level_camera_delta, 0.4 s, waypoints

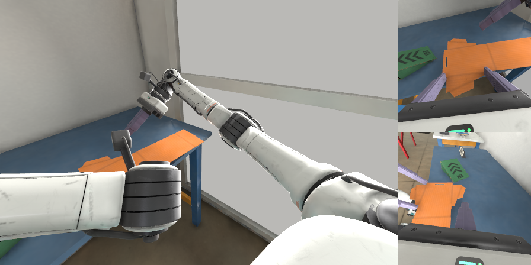R -255 267 417, -62 62 -48, -61 0 79, 0. L -193 313 234, -55 66 51, 68 0 73, 118. Base. Camera 1186, 0 52 85, 100 0 0

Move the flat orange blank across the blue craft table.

R479568470500502500500 L502507499502500501497 B501500500
